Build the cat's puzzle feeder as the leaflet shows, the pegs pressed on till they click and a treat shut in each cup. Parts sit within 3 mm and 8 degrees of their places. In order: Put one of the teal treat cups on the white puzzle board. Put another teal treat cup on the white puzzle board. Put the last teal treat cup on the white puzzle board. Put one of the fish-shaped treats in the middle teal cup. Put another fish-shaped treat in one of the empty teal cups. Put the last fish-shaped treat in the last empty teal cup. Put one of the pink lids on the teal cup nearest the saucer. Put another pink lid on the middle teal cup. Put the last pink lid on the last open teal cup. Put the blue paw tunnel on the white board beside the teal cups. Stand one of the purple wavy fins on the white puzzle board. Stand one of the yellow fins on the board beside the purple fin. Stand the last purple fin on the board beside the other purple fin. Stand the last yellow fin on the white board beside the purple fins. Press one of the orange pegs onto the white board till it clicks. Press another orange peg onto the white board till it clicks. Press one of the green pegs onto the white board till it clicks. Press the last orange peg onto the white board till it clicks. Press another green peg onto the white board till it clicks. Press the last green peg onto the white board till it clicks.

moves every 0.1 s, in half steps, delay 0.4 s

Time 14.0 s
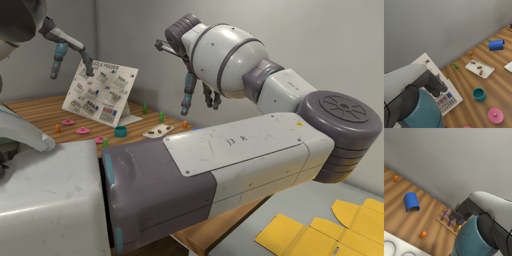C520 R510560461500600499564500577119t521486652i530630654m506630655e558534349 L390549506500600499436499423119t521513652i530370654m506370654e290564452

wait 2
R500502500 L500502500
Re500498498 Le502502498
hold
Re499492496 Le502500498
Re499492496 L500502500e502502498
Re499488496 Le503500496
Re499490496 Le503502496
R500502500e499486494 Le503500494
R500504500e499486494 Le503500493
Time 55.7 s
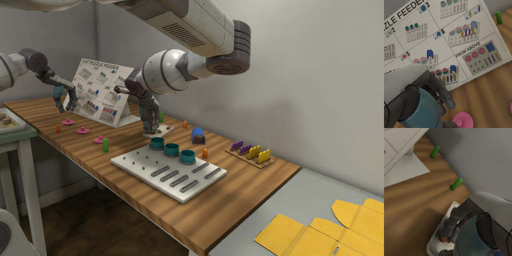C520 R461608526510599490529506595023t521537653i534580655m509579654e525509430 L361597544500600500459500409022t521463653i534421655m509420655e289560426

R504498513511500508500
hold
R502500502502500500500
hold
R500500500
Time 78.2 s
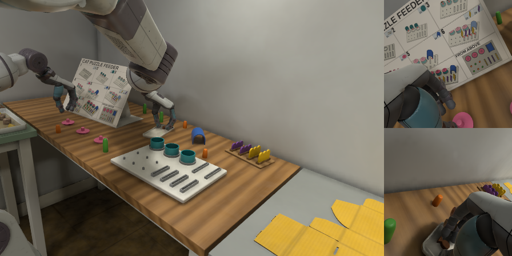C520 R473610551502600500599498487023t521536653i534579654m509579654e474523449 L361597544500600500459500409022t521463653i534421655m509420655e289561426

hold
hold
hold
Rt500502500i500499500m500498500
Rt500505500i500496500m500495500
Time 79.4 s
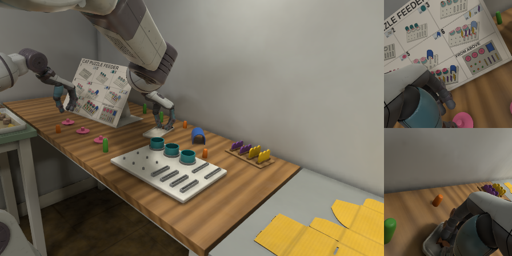C520 R473610551502600500599498487012t522542653i534575655m509574655e474523449 L361597544500600500459500409022t521463653i534421655m509420655e289561426

Rt501507497i499497498m500498498
Rt501511497i499496499
Rt501509498
Rt501507498m499497499
hold
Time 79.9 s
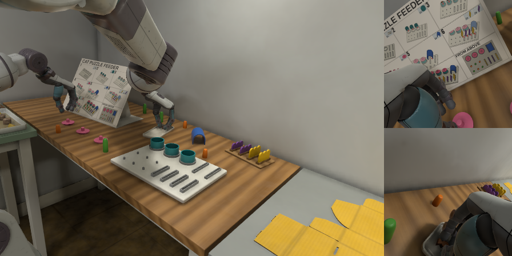C520 R473610551502600500599498487007t521543654i534572655m509569655e474523449 L361597544500600500459500409022t521463653i534421655m509420655e289561426

hold
R500482500t501507498
R500460500500498500500t501508498i500495498
R505438493502490500500e572474493
R510434478500480502500t501509497m500496498e603470483
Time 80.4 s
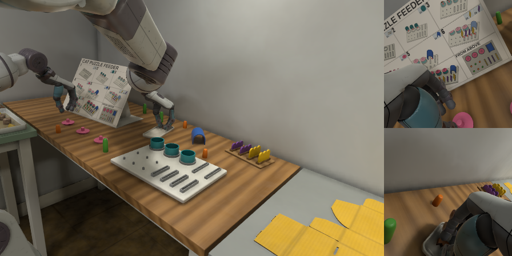C520 R473610551502600500599498487005t521545653i533572655m509569654e474523449 L361597544500600500459500409022t521463653i534421655m509420655e289561426

R521448451498472502500e625484462
R528470428498468502500e631498441
R532484414498464502500t501508498i498494498m500498499e631502429
R532486414498464502500i499497499e622496425
R533496411498464502500m500499500e610494423
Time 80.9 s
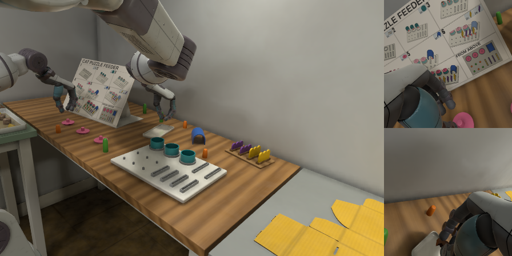C520 R474597548503600501600497497003t521546653i534572655m509568654e488519447 L361597544500600500459500409022t521463653i534421655m509420655e289560426

R533498412498464502500t499493502i501503501m500502501e603490419
R523498443498476502500t499497502i501500501m500499501
R508502477t500499502i500499501m500498501
R498504498498498502500i500497501
Ri500496500
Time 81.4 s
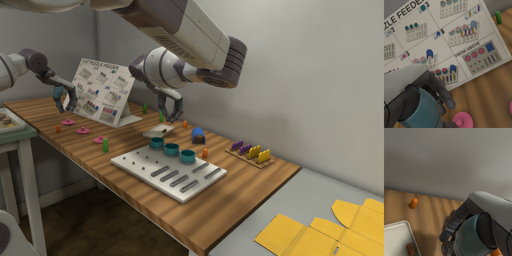C520 R482594525503600502595497530000t522553651i533568653m509566653e521518429 L361597544500600500459500409022t521463653i534421655m509420655e289561426

Rt500503499i500499499
Rt501507498i499497499m500497499
Rt501510497i499497499m500495498
R495504507500510500500t501506498i499498500m500497499
R486512522500524500500t500496500i500505500m500505500
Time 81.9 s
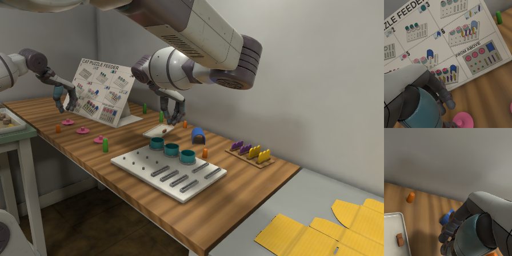C520 R484594520502600501593498537000t521550653i534566655m509565654e529517422 L361597544500600500459500409022t521463653i534421655m509420655e289561426

R480518533500532500500t500487501i500508500m500512501
R479518535500536500500t500484500i500508499m500512500
R478518532500536500500t500488500i500510500m500510500
R478520530500536498500e429512544
R480520531500536498500
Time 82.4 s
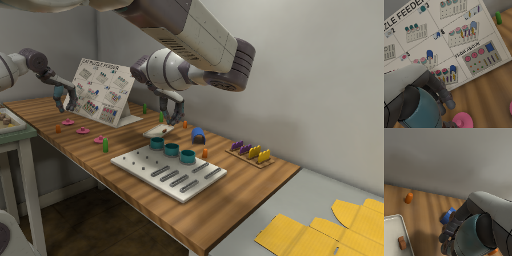C520 R483595523502600501597498526000t522551653i533568654m509567654e525519424 L361597544500600500459500409022t521463653i534421655m509420655e289561426

R480520531500536498500
R480522531500536500500
R480522531500536500500e417496541
R481522527500528498500e427482541
R485518524500518498500e441482532
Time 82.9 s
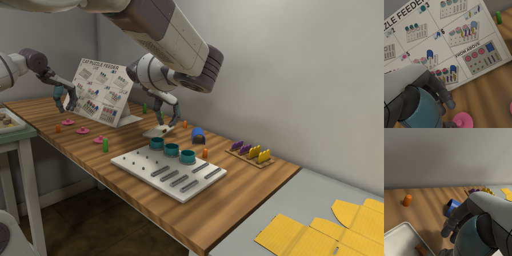C520 R477600532502600500600498492021t522537653i533579654m509579654e507524435 L361597544500600500459500409022t521463653i534421655m509420655e289561426

R492516513500510500500
hold
R500500500
hold
hold
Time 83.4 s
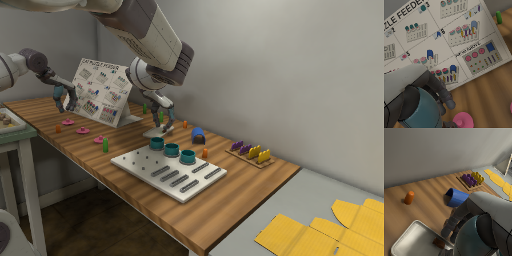C520 R472606539502600499594498467021t522537653i533579654m509579654e486522445 L361597544500600500459500409022t521463653i534421655m509420655e289560426

R502502500
R504506501
R508508501
R508508501
R506510501
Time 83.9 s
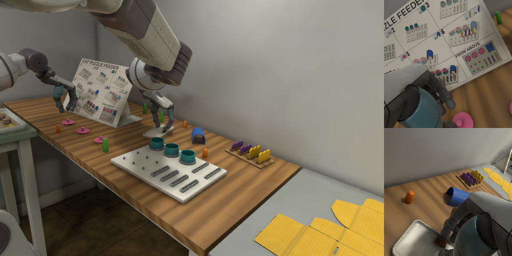C520 R472606539502600499594498467021t522537653i533579654m509579654e485522446 L361597544500600500459500409022t521463653i534421655m509420655e289561426

R500512500
R496508501
R500500500
hold
hold
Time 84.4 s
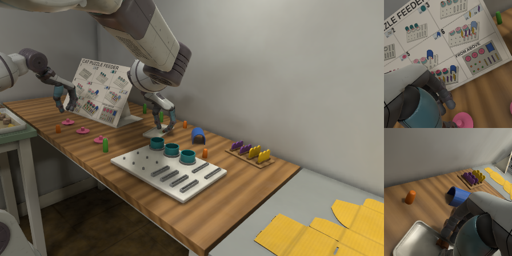C520 R474609539502600499594498467021t522537653i533579654m509579654e484523446 L361597544500600500459500409022t521463653i534421655m509420655e289561426

Ri501500501
R500502500
hold
hold
R500500500i500501500
R500498500
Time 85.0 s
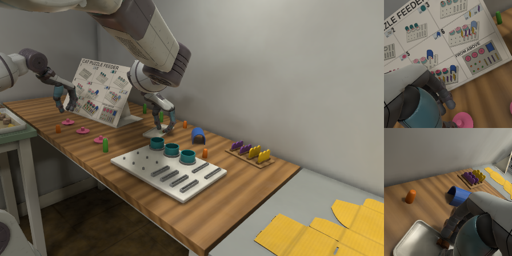C520 R474609539502600499594498467021t522537653i533579654m509579654e484523446 L361597544500600500459500409022t521463653i534421655m509420655e289561426

R498498502
R493498503
R489500504
R489502504
R491506504
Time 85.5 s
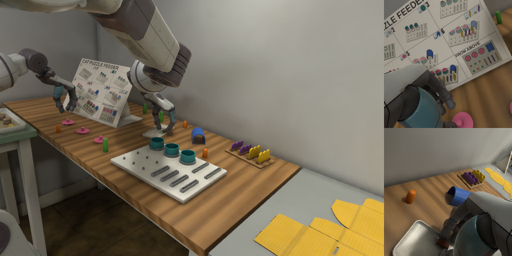C520 R474609539502600499594498467021t522537653i534579655m509579654e484523446 L361597544500600500459500409022t521463653i534421655m509420655e289561426

R493508505
R491506504
R489506504
R491506502
Ri499500500
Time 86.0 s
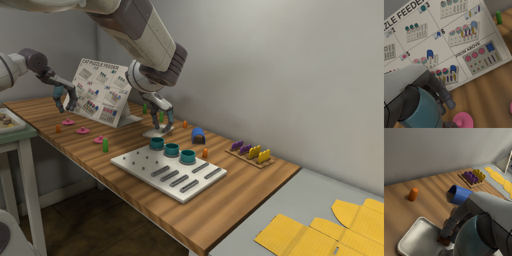C520 R472609541502600499594498467022t522537653i534579655m509579654e481523447 L361597544500600500459500409022t521463653i534421655m509420655e289561426

R500502500
Ri499499500
Ri500499500
hold
hold
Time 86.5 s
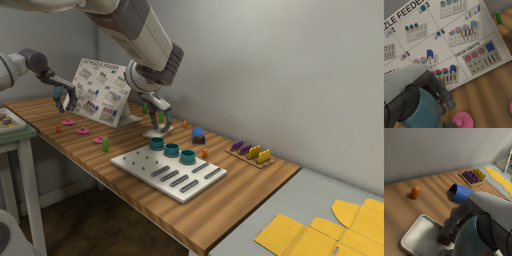C520 R470609541502600499594498467022t522537653i534580655m509579654e479523447 L361597544500600500459500409022t521463653i534421655m509420655e289561426

hold
R500504498
R502500498
R506496499
R508496499
R509498498
R504502499
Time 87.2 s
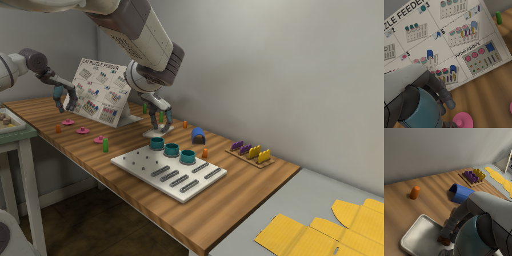C520 R470609541502600499594498467022t522537653i534579655m509579654e479523447 L361597544500600500459500409022t521463653i534421655m509420655e289561426

R498506500
R493506503
R491506502
R493504503
R495504503
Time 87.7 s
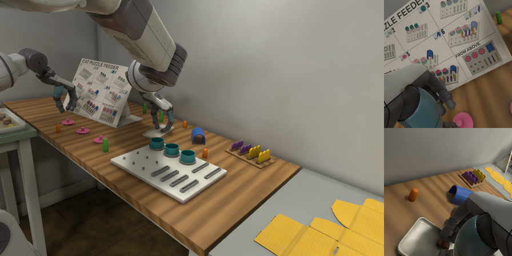C520 R472609541502600499594498467021t522537653i533579655m509579654e481523447 L361597544500600500459500409022t521463653i534421655m509420655e289561426

R500502500
R502500498
hold
hold
hold
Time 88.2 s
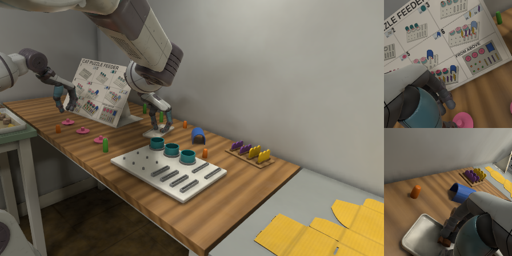C520 R470610541502600499594498467021t522537653i533579655m509579654e478523447 L361597544500600500459500409022t521463653i534421655m509420655e289561426

R500504500500498500500
R502510502500494500500
R502510502500494500500
R500500498500502500500t500499501
hold
hold
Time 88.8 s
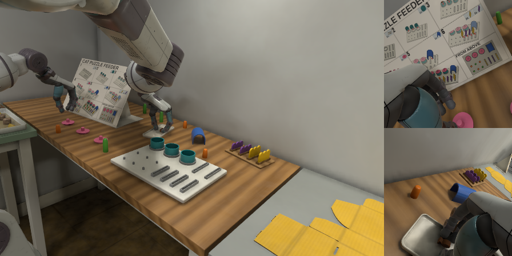C520 R470611541502600499595498468021t522537653i533579655m509579654e479524447 L361597544500600500459500409022t521463653i534421655m509420655e289561426

hold
hold
Rt500499500
Rt500502500i500498500m500498500
R502502502498498498500t500505500i500495500m500495500
R501502504498496498500i500495500
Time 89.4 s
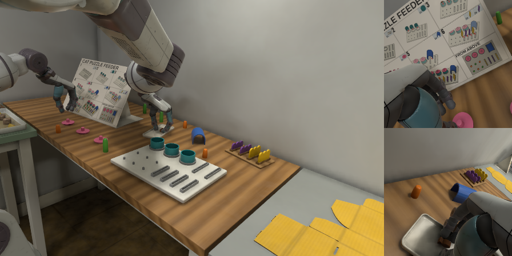C520 R470610541501600500595498468021t521537653i533579655m509579654e479524447 L361597544500600500459500409022t521463653i534421655m509420655e289561426

R502502502t500506500i500495500m500495500
Rt501506500i500495500m500495500
Rt501506500i500495500m500495500
Rt500506500i500494500m500495500
Rt500503499i500499500m500499500
Rt501507497i499498498m500499498
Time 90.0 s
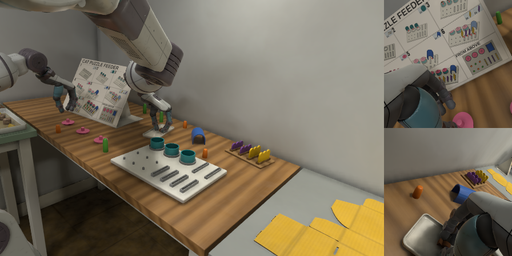C520 R470610542502600499595497470013t521541654i533574655m509574654e479523447 L361597544500600500459500409022t521463653i534421655m509420655e289561426

Rt501511496i499497498m500497498
Ri499496498
Rm499496498
Rm499495498
R502498500
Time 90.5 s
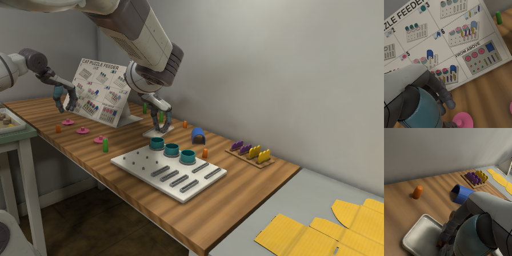C520 R471610542502600499595497470007t521543654i534570655m509571655e479523447 L361597544500600500459500409022t521463653i534421655m509420655e289561426

R500480500m500496498
R502458498500498500500t501507498m500497499
R505438493500488500500t502504499m500501500e560474493
R510434478500478500500t502505499m501500500e592462487
R524446449500472502500t502506498i499495498e618468465
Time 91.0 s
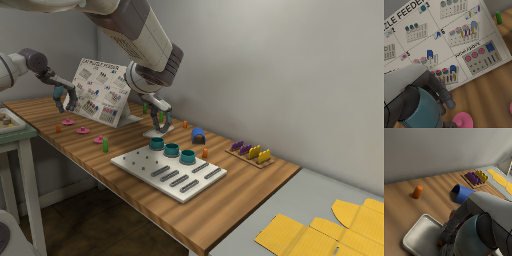C520 R471610542503600499595497470005t521545653i534570654m509570654e479524447 L361597544500600500459500409022t521463653i534421655m509420655e289561426

R533468423498466502500t503507498i499494498m500499500e631484443
R539484412498464502500m499498499e627492432
R539492412498464502500e615492428
R538494414498464502500e608486424
R537498411498464502500e600482421
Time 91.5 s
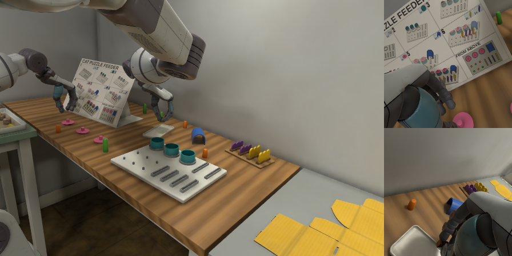C520 R473596536503600500599497483003t520547653i534570654m509569653e498517443 L361597544500600500459500409022t521463653i534421655m509420655e289560426

R537502409498464502500e593480418
R539500412498462502500e587476415
R541502412498462502500e584474412
R539504410498464502500e578472409
R539502412500464502500e572484397
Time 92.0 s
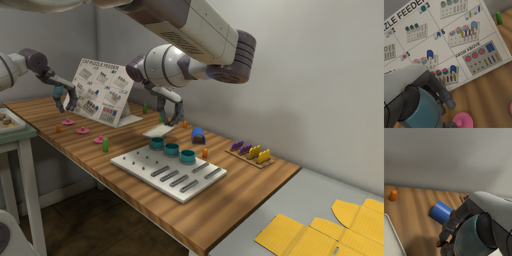C520 R483593513503600501598497517002t520547653i534570654m508568653e529514424 L361597544500600500459500409022t521463653i534421655m509420655e289561426

R538500414500464500500e565484390
R539508412498464500500e559478389
R538506416500464502500e553468392
R534512425500468502500e543472400
R528516436500474502500t503507498i498493498m500500501e532480416
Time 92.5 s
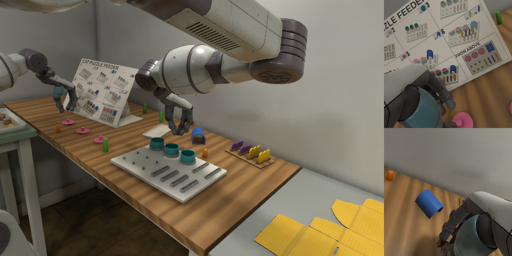C520 R494593489502600502587497549002t520547653i534570654m508568653e550507400 L361597544500600500459500409022t521463653i534421655m509420655e289561426

R520518457500484502500
R513520474500492502500
R504512489
R500504498
hold
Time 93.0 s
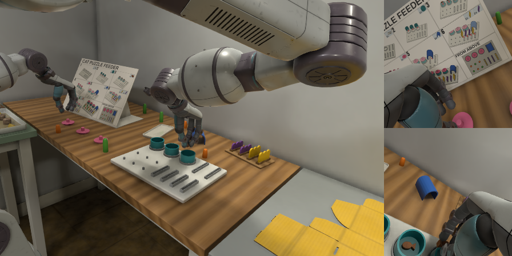C520 R503595468502600502568497573002t520547653i534570655m508568653e563501373 L361597544500600500459500409022t521463653i534421655m509420655e289561426

hold
R502500500498486500500
R504502501498470498500
R506502501500464500500e511474476
R504504501500466500500
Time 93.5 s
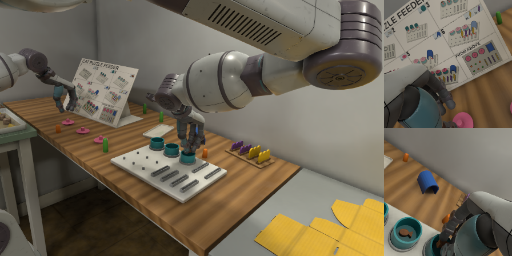C520 R504598465501600502565498576002t520547653i533570655m508568654e564501368 L361597544500600500459500409022t521463653i534421655m509420655e289561426

R502500502502478500500
hold
hold
hold
Rt502504499i499496499 L500490500
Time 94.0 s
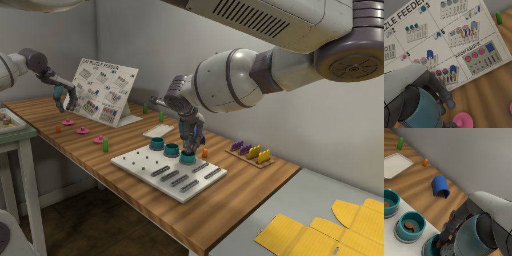C520 R505599465502600501544498590002t520547653i533570655m508568654e566497365 L361597544500600500459500409022t521463653i534421655m509420655e289560426

Rt499500500i500499500 L500484500500502500500
R500498500t500499500i500501500m500501500 L500498500500512500500
L500520500500522500500
R500500500t501499500i500501500m500502500 L500528500500528500500
R500500500t501499500i500501500m500502500 L500526500500530500500
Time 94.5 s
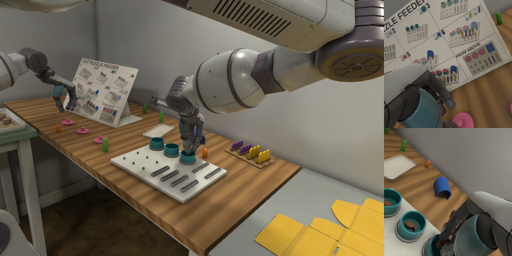C520 R505599465501600502543498590002t520547653i533571655m508568654e566496363 L361595544500600500459500409022t521463653i534421655m509420655e289560426

R500494500t501495500i500506500m500506500 L498524502500524500500
R502488500t501494500i500506499m500507500 L500524500500514498500
R515480505i500504500m500506501 L500514500
R531474510i500501500
R555470520e509464485 L500500500500500500500
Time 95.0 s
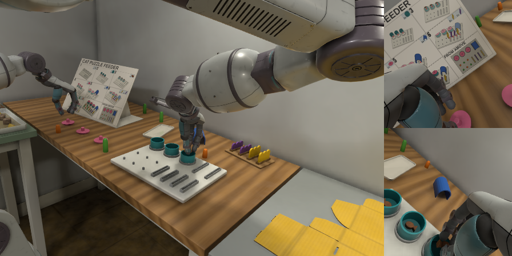C520 R505598465501600502543498590006t520545653i534573655m508570654e566496363 L361601544499600500440500420022t521463653i534421655m509420655e284555429

R576472528m501501500e511458484
R593474536498500502500
R599478537
R603476539
R601480537e503472494
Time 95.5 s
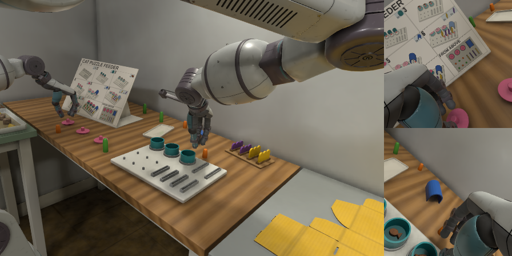C520 R514592468502600502543497590018t521539653i534577655m508577654e568492361 L361603544500600501437501422022t521463653i534421655m509420655e283554430

R601482535500500500500e504472503
R597482536e503474507
R586488532500500502500e501484508
R572484528500500500500e501486508
R554490518
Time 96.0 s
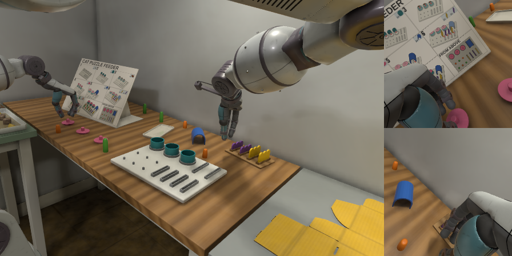C520 R540587478501600501542499591018t521539653i534577655m509577654e570483357 L361603544500600501437500422022t521463653i534421655m509420655e283554430

R534496512
R519492510
R506496503
hold
hold
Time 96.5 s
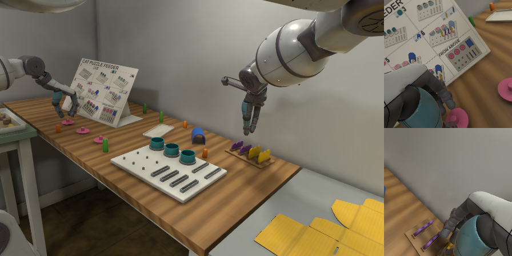C520 R560584485500600499542500591018t521539653i534577655m509578654e570478359 L361603544500600500437500422022t521463653i534421655m509420655e283555430

L500500500
L500504500
L500510500
L502512500
L502512500
L500512500
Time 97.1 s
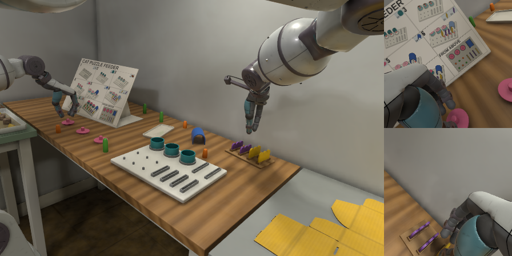C520 R561583486500600500542500591018t521539653i534577655m509578654e570478360 L361603544500600500437500422022t521463653i534421655m509420655e283554430

L500512500
L500512500
L500510500
L500510500
L500512500
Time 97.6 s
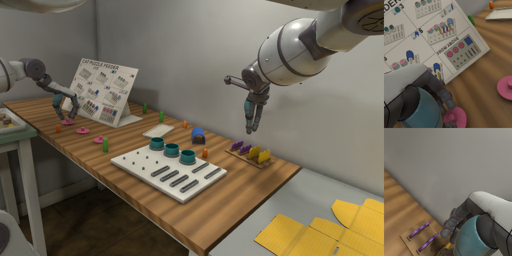C520 R561583486500600500542500591018t521539653i534577655m509578654e570478360 L362606544500600500437500422022t521463653i534421655m509420655e284555429

L500512500
L500508500
L500500500
hold
Li499500500
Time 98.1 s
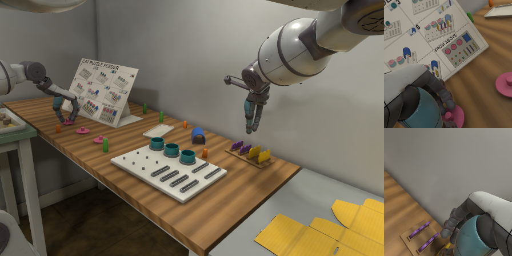C520 R561583486500600500542500591018t521539653i534577655m509578654e570478360 L362609544500600500437500422022t521463653i534421655m509420655e284556429

hold
hold
hold
L500500502498502502500t500499500i500502500m500502500
L500498502t500496500i501504500m500505500
L500498502i501504500m500505500
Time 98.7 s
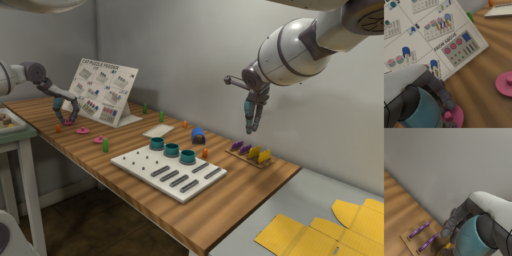C520 R561583486500600500542500591018t521539653i534577655m509578654e570478360 L362609544500600500437500422022t521463653i533421654m509421655e284556429

Lt500496500i500505500m500505500
Lt500497500i500505500m500505500
L500500500t500497500i500505500m500505500
Lt500497501i500505500m500506500
Lt500497501i500505500m500506500
Lt500501500i500506500m500505500
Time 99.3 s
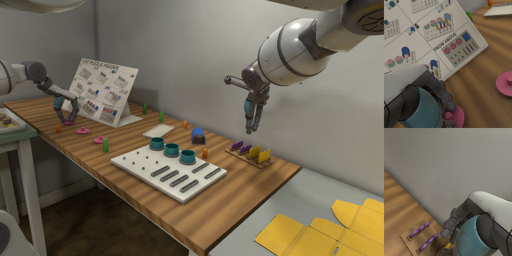C520 R561583486500600500542500591018t521539653i534577655m509578654e570478360 L362609544500600499436499423013t521459653i534425655m509426655e284556430

Lt500497499i499501500m500502499
Lt501491497i499502498m500502497
Lt501486496i499502498m500503497
L500498500t501486496i499504498m500505497
L502480498t501488497i499506498
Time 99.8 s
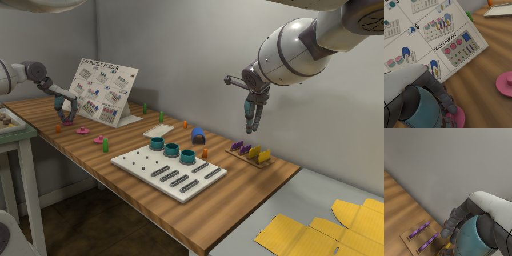C520 R561583486500600500542500591018t521539653i534577655m509578654e570478360 L362609544499600499436499423004t521457654i534432655m509433656e284556430

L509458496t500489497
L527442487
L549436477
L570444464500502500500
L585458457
